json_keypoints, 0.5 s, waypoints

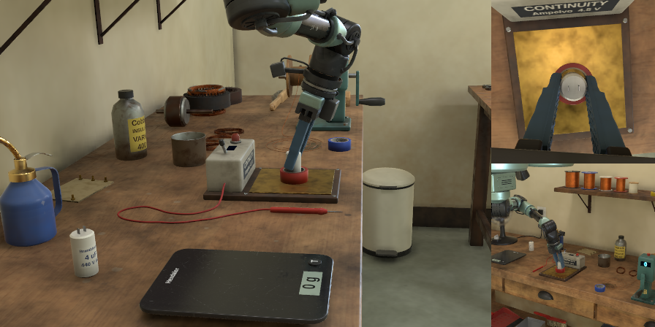R 326 -180 54, 34 -6 -94, -17 -99 0, 27. Camera 202 898 371, 19 -94 -28, -98 -18 -4
{"arm": {"points": [285.3, -172.8, 166.6, 329.7, -157.1, 53.8, 321.7, -202.9, 53.9]}}

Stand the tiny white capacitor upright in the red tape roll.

{"arm": {"points": [284.5, -172.5, 162.2, 330.8, -147.0, 49.5, 319.4, -212.5, 49.6]}}
